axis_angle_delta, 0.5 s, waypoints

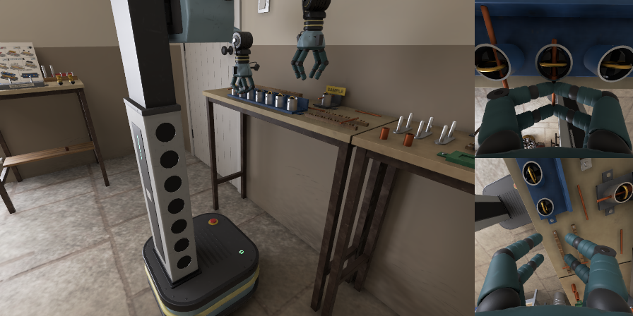R 384 -174 961, 0 1 -100, 94 -33 -1, 32, tips 19 -24 131, 19 24 131, -19 24 131, -19 -24 131. L 338 142 851, 0 0 -100, 0 -100 0, 0, tips 19 6 109, 19 -6 109, -19 -6 110, -19 6 110. Base. Camera -314 -755 1063, 51 74 -43, 82 -57 -1

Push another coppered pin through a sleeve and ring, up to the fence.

right position: 0.0 0.0 0.0; gripper: 3.2; thumb: 0.0 0.0 0.0; index: 0.0 -0.1 0.0; middle: 0.0 0.0 0.0; ring: 0.0 0.0 0.0
left position: 0.2 0.0 0.0; gripper: 0.4; thumb: 0.0 0.5 0.0; index: 0.0 -0.5 0.0; middle: 0.0 -0.5 0.0; ring: 0.0 0.6 0.0
base: 0.0 0.0 0.0
